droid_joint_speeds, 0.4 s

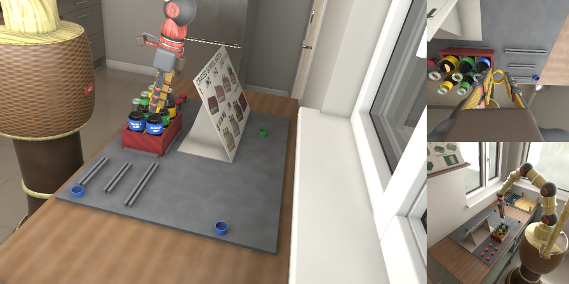R joints 19 20 38 88 -6 45 -14, 497 -177 213, -22 0 -98, -1 -100 0, 30. Torso joints 408. Base. Camera 747 -1034 649, -7 84 -53, 99 14 9

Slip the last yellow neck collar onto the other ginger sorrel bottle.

[-0.39, 0.07, -0.09, -0.06, 0.15, 0.37, 0.39, 0.81, 0.000, 0.000, 0.000, 0.000]
